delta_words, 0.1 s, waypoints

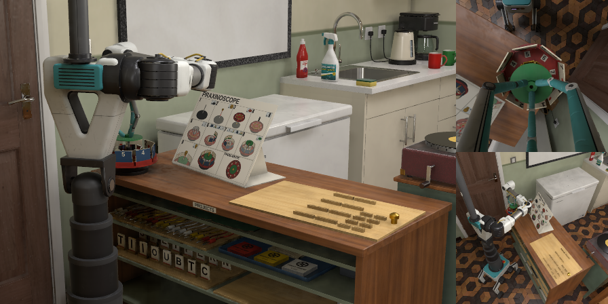R -365 585 2563, 0 100 0, -71 1 71, 19, tips 0 -16 199, 13 7 198, -14 8 199. Base. Camera 1543, 0 25 97, 100 0 0

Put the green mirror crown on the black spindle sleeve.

R down 11 tipaway 0 close 15t501516495i483488492m518486492 B500501500
